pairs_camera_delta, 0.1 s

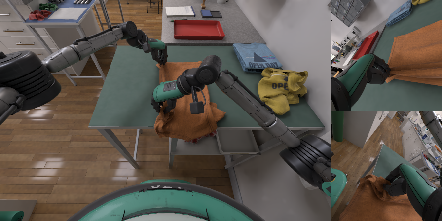R -9 3 482, -5 55 83, -98 -17 6, 0, tips 14 42 123, 17 58 126, 4 55 125, -13 48 122, -27 50 110. L -24 -233 652, 12 49 87, -81 55 -20, 0, tips 16 -50 121, 22 -59 126, 5 -51 123, -13 -50 122, -27 -52 109. Base. Head 0 52. Camera 1341, 0 -56 -83

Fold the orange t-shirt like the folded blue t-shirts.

R: position x=-3 y=-2 z=-2 rotation rx=+0.0 ry=+0.1 rz=+0.2 thumb thumb_x=+4 thumb_y=+26 thumb_z=-13 index index_x=+2 index_y=-21 index_z=-8 middle middle_x=+0 middle_y=-8 middle_z=-3 ring ring_x=+0 ring_y=+0 ring_z=+0 little little_x=+0 little_y=+0 little_z=+0 | L: position x=-2 y=-1 z=-1 thumb thumb_x=+3 thumb_y=-19 thumb_z=-10 index index_x=-2 index_y=+18 index_z=-7 middle middle_x=+0 middle_y=+3 middle_z=-2 ring ring_x=+0 ring_y=+0 ring_z=+0 little little_x=+0 little_y=+0 little_z=+0 | base forward=+0 left=+0 turn_left=+0.0
